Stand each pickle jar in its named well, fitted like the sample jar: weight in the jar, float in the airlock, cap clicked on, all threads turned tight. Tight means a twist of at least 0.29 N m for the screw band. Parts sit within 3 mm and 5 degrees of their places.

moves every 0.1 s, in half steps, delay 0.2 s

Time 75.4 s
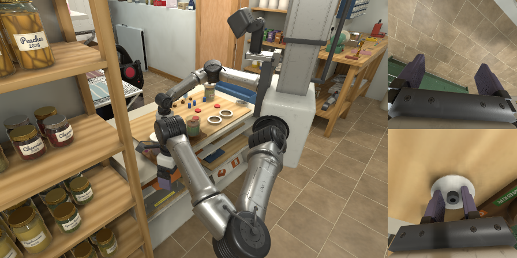C534 R460684525500600500600500499028e527611564 L483637386500600500539500592094e526623325

hold
hold
hold
R507462497500496500500
R515426495500492500500
R531404492500484500500
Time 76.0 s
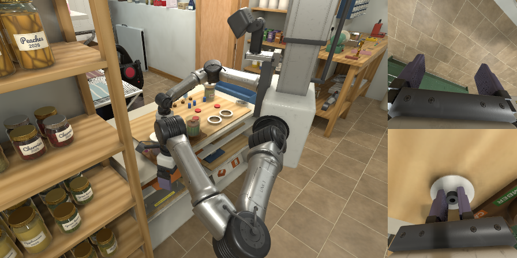C534 R461682524500600500600500500021e527610564 L483637386500600500539500592094e526623325

R549410486500476500500e529434524
R559412480500470500500
R563416479500468500500
R566430480499466498500
R567446479501464497500
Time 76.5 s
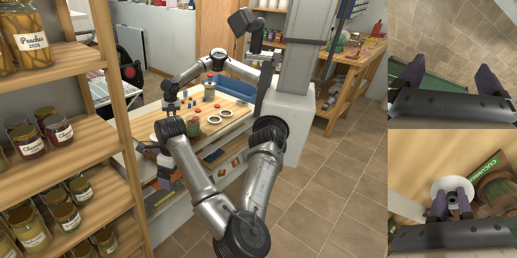C534 R472659521499600500598501521021e535594571 L483637386500600500539500592094e526623325

R569470478501464497500
R570486475500462500500
R571498477499462498500e522486518
R569498478499464498500
R554496483499472498500
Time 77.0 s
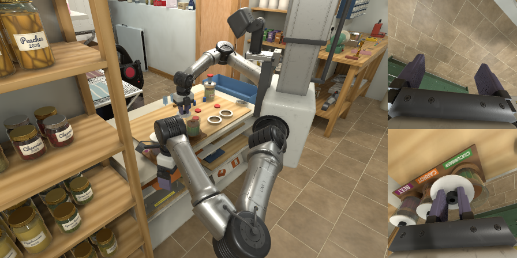C534 R490651515499600500586500551021e542588576 L483637386500600500539500592094e526623325

R537498489500482500500
R517500494500492500500
R505500497
hold
R500500500
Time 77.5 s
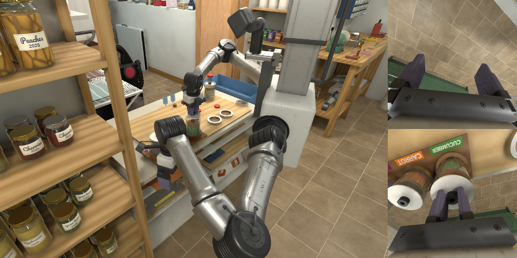C534 R499650512499600500577500563021e544587578 L483637386500600500539500592094e526623325

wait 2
R500514500
R500528500
R500532500
R500524500
R500514500
hold
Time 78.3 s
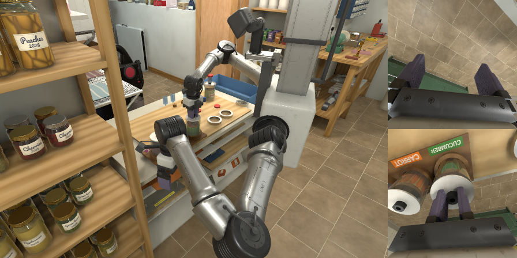C534 R499655512500600500577500563021e543590578 L483637386500600500539500592094e526623325

hold
R500500500
hold
hold
hold
R500500500500500500513
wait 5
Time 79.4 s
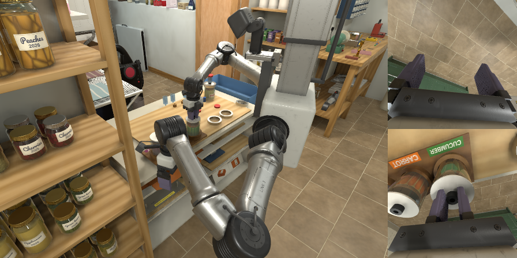C534 R499656512500600500577500563027e543590578 L483637386500600500539500592094e526623325

R501486502500500500540
R502452504500498500540
R511426515500494500540
R534426539500484500540
R557450564500476500533e573482556
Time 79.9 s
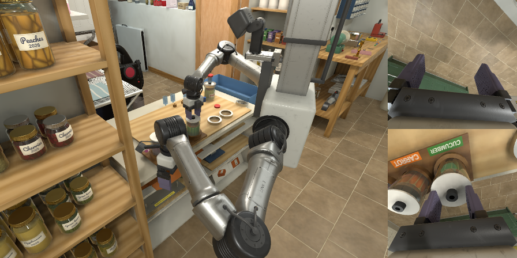C534 R499650513500600500577500564056e545586579 L483637386500600500539500592094e526623325

R571480579502470499500e584500569
R575506584501468497500e588520573
R575526584499466498500e593536573
R572540581499468498500e591544565
R571548579502470499500e592548558
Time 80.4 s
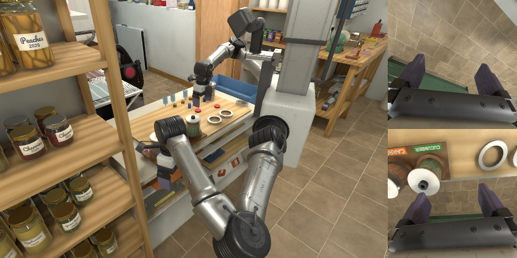C534 R515643530500600500560500580093e567588596 L483637386500600500539500592094e526623325

R568552576502470499500e593552551
R568554576500470500500e601554545
R568556576500472500500e607556538
R568556576502472499500e610556530
R568554576502470499500e614556521
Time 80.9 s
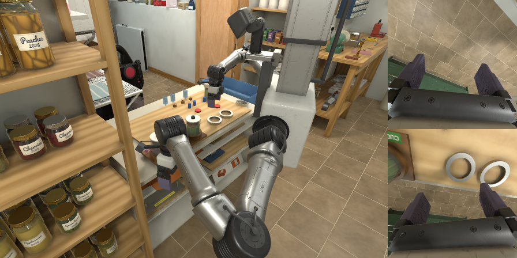C534 R533655550499600500535501593093e593602609 L483637386500600500539500592094e526623325

R568554576502470499500
R561556568502474499500
R547558551502482499500
R528552531500488500500
R511530513
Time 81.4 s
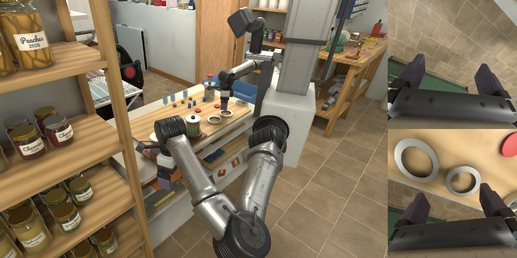C534 R549670569500600500512500599093e620615612 L483637386500600500539500592094e526623325

hold
hold
hold
hold
R500520500
